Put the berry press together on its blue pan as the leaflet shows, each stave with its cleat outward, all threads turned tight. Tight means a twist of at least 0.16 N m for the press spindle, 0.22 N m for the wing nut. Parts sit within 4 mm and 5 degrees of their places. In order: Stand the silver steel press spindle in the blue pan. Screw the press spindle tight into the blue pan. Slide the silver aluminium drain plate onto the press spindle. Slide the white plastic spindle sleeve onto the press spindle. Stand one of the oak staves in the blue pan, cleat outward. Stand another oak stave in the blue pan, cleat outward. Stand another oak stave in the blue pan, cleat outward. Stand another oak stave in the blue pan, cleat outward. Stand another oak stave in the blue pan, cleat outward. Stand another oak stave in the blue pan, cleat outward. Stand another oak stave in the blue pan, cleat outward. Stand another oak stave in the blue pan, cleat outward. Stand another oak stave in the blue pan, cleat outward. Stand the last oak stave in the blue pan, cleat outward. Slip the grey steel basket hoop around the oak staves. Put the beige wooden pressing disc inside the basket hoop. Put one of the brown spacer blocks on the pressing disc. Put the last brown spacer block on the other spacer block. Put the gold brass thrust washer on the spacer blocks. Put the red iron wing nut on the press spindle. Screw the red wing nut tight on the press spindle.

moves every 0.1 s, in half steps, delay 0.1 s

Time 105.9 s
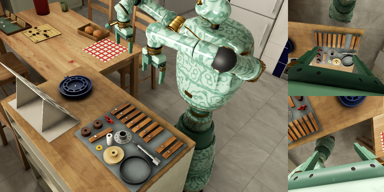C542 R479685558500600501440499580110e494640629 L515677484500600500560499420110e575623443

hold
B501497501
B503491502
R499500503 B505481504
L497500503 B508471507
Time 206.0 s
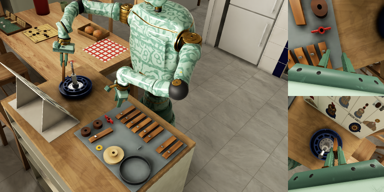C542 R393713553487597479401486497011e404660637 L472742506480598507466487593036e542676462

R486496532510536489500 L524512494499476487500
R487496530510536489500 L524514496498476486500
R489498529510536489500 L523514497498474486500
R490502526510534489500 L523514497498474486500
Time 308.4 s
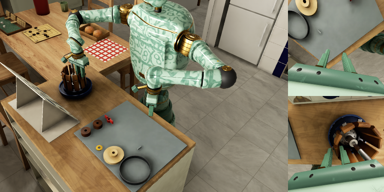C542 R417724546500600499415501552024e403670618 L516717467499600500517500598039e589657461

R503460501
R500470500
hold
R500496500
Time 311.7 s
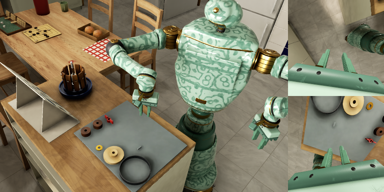C542 R509715461500600499402501518024e470664523 L629717423499600500481500598039e700657442

hold
R501510487
R505520467
R509534446500498500500
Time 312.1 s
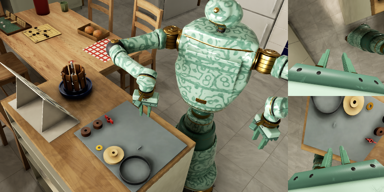C542 R509716460500600499402501518024e471665522 L629717423499600500481500598039e700657442

R510542430500496500500
R511550421
R512552418498496501500
R513554416
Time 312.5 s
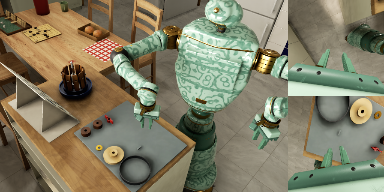C542 R511725446501600500401501517024e477670511 L630717423499600500481500598039e700657442

R512554414499496503497
R513552416
R513552416498496501500
R514550417
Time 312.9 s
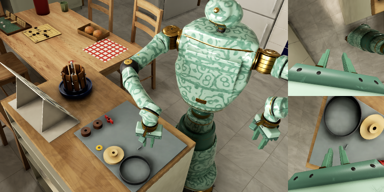C542 R514736429500600501401500514021e491677497 L630717423499600500481500598039e700657442

R512546423496498502500
R509536441496498502500
R505524458
R502512479
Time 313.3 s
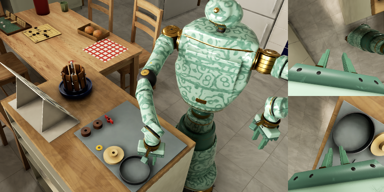C542 R517746413501600501401501513021e511681485 L630717422499600500481500598039e700657442

R500502491
hold
hold
hold
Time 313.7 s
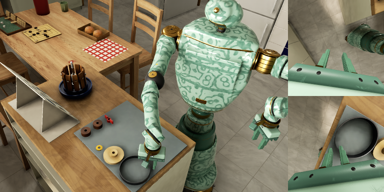C542 R517747410500600500401500513021e518680482 L629717423499600500481500598039e700657442

hold
R500496500 L501502502e500510500
Re482508504 L500510500e501530497
Re471516504 L500522500e500550496
Re467522504 L500528500e500560496
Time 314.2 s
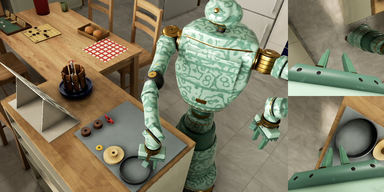C542 R517747410500600500401500512021e517681482 L630717423499600500481500598039e700659442

R500498500e472518501 L500528500e500556496
Re478518501 L501524502e500550496
R501500502 L502516504e499538498
L501504502e499522498
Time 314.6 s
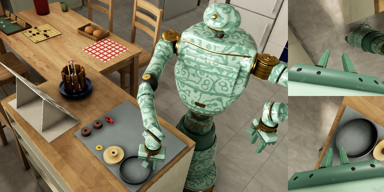C542 R517747410500600500401500512021e510685483 L630723422499600500481500598039e700671441

R501500502500498500500 Le500508500
hold
hold
hold
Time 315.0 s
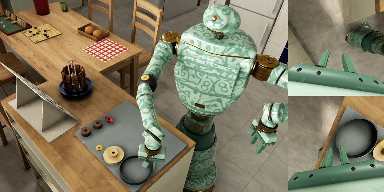C542 R517747410500600500401500512021e510686483 L630724422499600500481500598039e700674441

R500514496
R499526492
R499532494
R499528498
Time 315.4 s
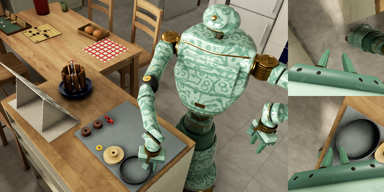C542 R517750410500600500401500512021e513687482 L630724423499600500481500598039e700674441

R500518500
R500508500
hold
R501498502500500500479
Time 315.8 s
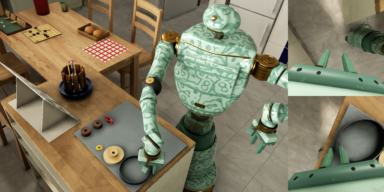C542 R517754409500600500401500512021e516688481 L630724423499600500481500598039e700674441

hold
hold
hold
R500496500
R500478500
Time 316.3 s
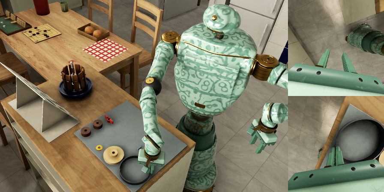C542 R517754409500600500401500512002e515688481 L630724423499600500481500598039e700674441

R497458503
R484442523
R468440547
R452446569e391484560
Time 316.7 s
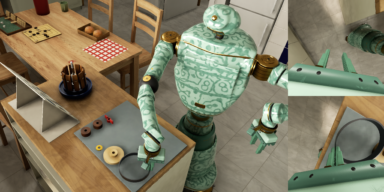C542 R516747411500600500401500512002e509686483 L630724422499600500481500598039e700674441

R443458584e392484572
R440468592e403486578
R440468592
R440468592
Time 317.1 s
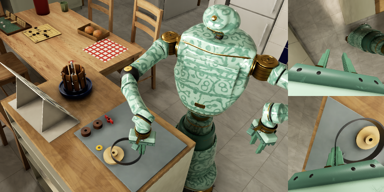C542 R505738426500600499401500512002e487684497 L630724423499600500481500598039e700674441

R439468593
R438468591
R439468593
R439468593
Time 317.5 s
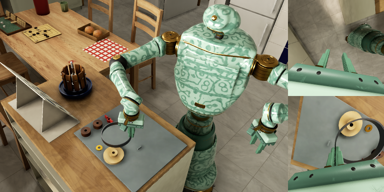C542 R494733443500600499401500512002e473680515 L630724423499600500481500598039e700674441

R439468593
R440468590
R438466591
R438466591
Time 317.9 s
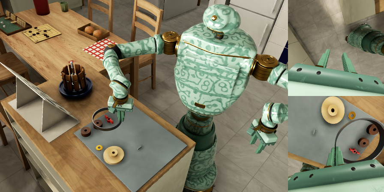C542 R480726464500600499401500512002e465676535 L630724423499600500481500598039e700674441

R440468590
R440468592
R440468592
R440468590
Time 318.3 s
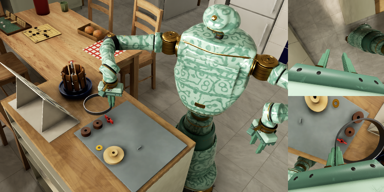C542 R467719482500600500401500512002e463673555 L630724423499600500481500598039e700674441

R438468591500502500500
R439468593
R439466593
R440468592
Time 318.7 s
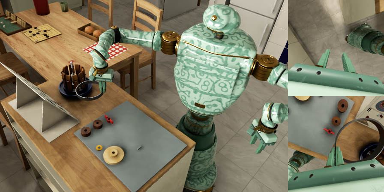C542 R454713501500600499401500512002e465670572 L630724423499600500481500598039e700674441

R440468590
R438468591
R438468591
R441468590
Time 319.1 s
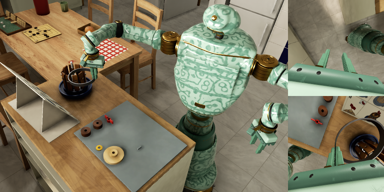C542 R441706519500600499401500512002e469669585 L630724423499600500481500598039e700674441

R441470590501500502500
R440470592
R443474589e507504515
R449494577501500502500
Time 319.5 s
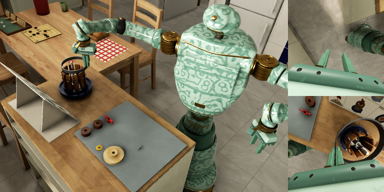C542 R430701536500600499401500512002e473668591 L630724423499600500481500598039e700674441

R458520563
R477548537
R490566513
R498566501
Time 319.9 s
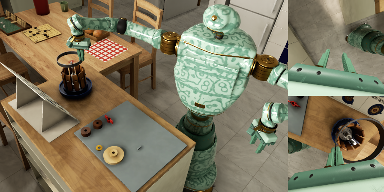C542 R420703551501600499401501512002e474669594 L629724423499600500481500598039e700674441

R501552497
R502528499
hold
hold
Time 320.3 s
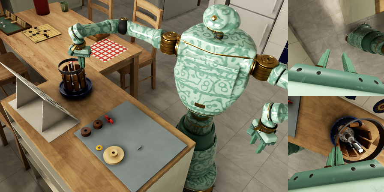C542 R419715551500600500401500512002e476670596 L629724423499600500481500598039e700674441

hold
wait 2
R502500499
R504504500500500500500
R507506501502500499500
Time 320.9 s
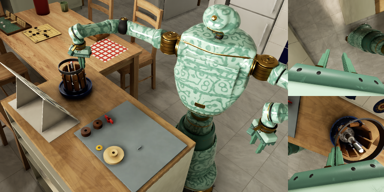C542 R420715551500600500401500512002e476670596 L630724423499600500481500598039e700674441

R508508503501500497500
R505508502499500494500
R501508502498500490500
R498508501500500489500
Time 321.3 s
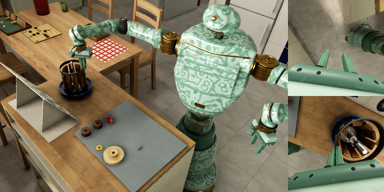C542 R421717551503600500401503512002e476670596 L630724423499600500481500598039e700674441

R498508501500500489500
R497508499498500490500
R498504501499500494500
hold
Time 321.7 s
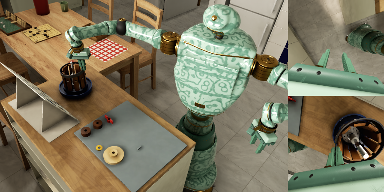C542 R420719551512599499401512512002e474670593 L629724423499600500481500598039e700674441

hold
R502498499500500500510
hold
R500500500
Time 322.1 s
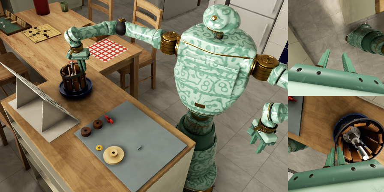C542 R420719551513599499402513512012e473670592 L630724423499600500481500598039e700674441

R500496500
R501488502
R501482502
R501480502
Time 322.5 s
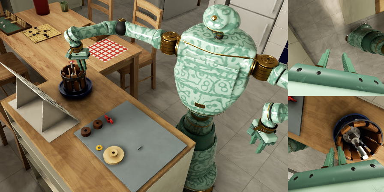C542 R420718551513599499402513512012e473670592 L630724423499600500481500598039e700674441

R500486500
hold
R500498500
hold
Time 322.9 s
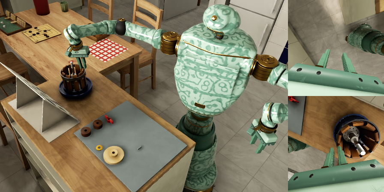C542 R420715551513599499402513512012e473670592 L630724423499600500481500598039e700674441

R501498502500500500504
R504490494
R507478486500500500505
R517482460499500503500
R532502429499500503504
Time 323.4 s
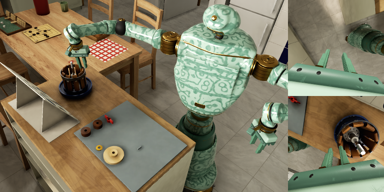C542 R421713550513599499402513512021e473669592 L630724423499600500481500598039e700674441

R542518407501500502500
R543526400501500502505
R544528397499500503500
R543530400500500504504
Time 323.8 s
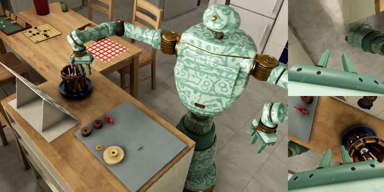C542 R429716532511599499401511512030e470670587 L630724423499600500481500598039e700674441

R543528400
R545528399501500502504
R543528400499500503500
R543530400499500503504e481504434
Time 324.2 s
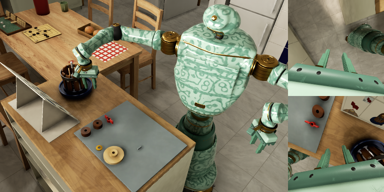C542 R438722512509600500401509512038e466671577 L630724423499600500481500598039e700674441

R544528402499500503500
R543526400500500504503
R544530402
R543530400499500503500
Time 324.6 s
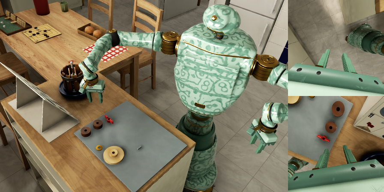C542 R447728491507600500401507512045e463672561 L630724423499600500481500598039e700674441

R544528402499500503500
R543528400498500505505
R543528400
R543528400500500504500
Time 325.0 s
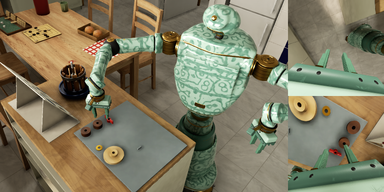C542 R456735470505600500401505512050e463675542 L630724423499600500481500598039e700674441

R543528400
R543528400499500503505
R542528403497500503500
R541528405498498505500
